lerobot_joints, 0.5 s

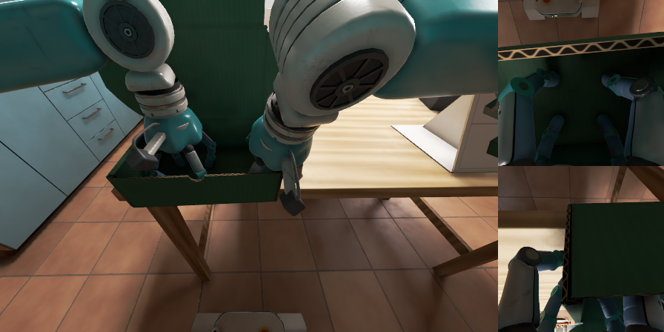R joints 63 26 -78 116 36 -91 52, 388 -35 805, 44 8 -90, 59 73 35, 30, tips 0 -22 120, 27 0 122, 0 21 122, -21 0 121. L joints 52 33 -61 107 60 -96 29, 385 115 785, 0 -1 -100, -68 73 -1, 66, tips 0 40 123, 41 0 123, 0 -40 123, -38 0 123. Torso joints 415. Base. Head 0 43. Camera 159 0 1012, 73 0 -68, 0 -100 0
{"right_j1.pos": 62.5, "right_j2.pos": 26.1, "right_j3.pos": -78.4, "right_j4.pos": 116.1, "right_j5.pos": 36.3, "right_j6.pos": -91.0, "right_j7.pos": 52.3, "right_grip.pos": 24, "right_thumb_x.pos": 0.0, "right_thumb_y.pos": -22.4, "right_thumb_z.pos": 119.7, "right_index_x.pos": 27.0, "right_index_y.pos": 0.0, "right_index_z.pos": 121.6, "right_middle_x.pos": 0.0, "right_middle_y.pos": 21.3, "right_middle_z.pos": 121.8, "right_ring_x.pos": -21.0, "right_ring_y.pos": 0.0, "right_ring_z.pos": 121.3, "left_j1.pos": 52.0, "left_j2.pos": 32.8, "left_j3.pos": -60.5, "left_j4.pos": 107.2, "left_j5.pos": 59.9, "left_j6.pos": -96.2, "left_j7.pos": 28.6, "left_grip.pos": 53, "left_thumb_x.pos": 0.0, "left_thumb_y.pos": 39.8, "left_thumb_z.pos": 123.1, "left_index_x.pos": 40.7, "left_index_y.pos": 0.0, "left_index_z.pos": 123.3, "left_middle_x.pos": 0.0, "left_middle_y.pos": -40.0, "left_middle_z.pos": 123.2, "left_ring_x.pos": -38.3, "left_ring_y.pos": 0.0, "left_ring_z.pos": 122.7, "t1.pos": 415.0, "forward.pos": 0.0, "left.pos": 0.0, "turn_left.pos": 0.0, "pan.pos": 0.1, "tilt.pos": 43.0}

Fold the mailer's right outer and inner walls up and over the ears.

{"right_j1.pos": 62.5, "right_j2.pos": 26.3, "right_j3.pos": -78.5, "right_j4.pos": 115.9, "right_j5.pos": 36.7, "right_j6.pos": -91.3, "right_j7.pos": 52.0, "right_grip.pos": 0, "right_thumb_x.pos": 0.0, "right_thumb_y.pos": -12.4, "right_thumb_z.pos": 114.7, "right_index_x.pos": 1.6, "right_index_y.pos": 0.0, "right_index_z.pos": 109.5, "right_middle_x.pos": 0.0, "right_middle_y.pos": -4.9, "right_middle_z.pos": 107.1, "right_ring_x.pos": 4.8, "right_ring_y.pos": 0.0, "right_ring_z.pos": 106.5, "left_j1.pos": 51.5, "left_j2.pos": 32.8, "left_j3.pos": -61.3, "left_j4.pos": 106.9, "left_j5.pos": 59.2, "left_j6.pos": -95.8, "left_j7.pos": 28.3, "left_grip.pos": 53, "left_thumb_x.pos": 0.0, "left_thumb_y.pos": 39.9, "left_thumb_z.pos": 123.2, "left_index_x.pos": 44.7, "left_index_y.pos": 0.0, "left_index_z.pos": 124.3, "left_middle_x.pos": 0.0, "left_middle_y.pos": -40.4, "left_middle_z.pos": 123.3, "left_ring_x.pos": -42.3, "left_ring_y.pos": 0.0, "left_ring_z.pos": 123.7, "t1.pos": 414.5, "forward.pos": 0.1, "left.pos": 0.0, "turn_left.pos": 0.0, "pan.pos": 0.0, "tilt.pos": 42.9}
